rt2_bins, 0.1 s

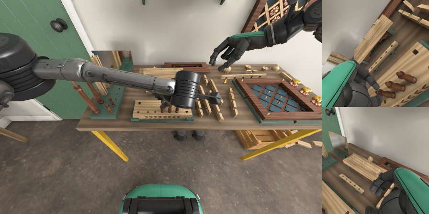R 555 -210 211, -20 54 -82, 94 34 0, 28, tips 15 25 124, 24 68 126, 6 68 125, -10 41 66, -22 39 60. L 463 -7 91, 8 27 -96, -100 -3 -9, 2, tips 12 -35 124, 16 -61 125, 6 -44 66, -9 -39 58, -22 -40 53. Base. Head 0 38. Camera 181 0 422, 63 0 -78, 0 -100 0

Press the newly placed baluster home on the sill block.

0 128 128 128 128 128 128 181 128 128 128 128 128 128 128 128 128 128 128 128 128 128 128 128 128 128 128 128 128 214 129 129 128 128 128 128 128 128 129 128 128 129 128 128 129 128 128 128 128 128
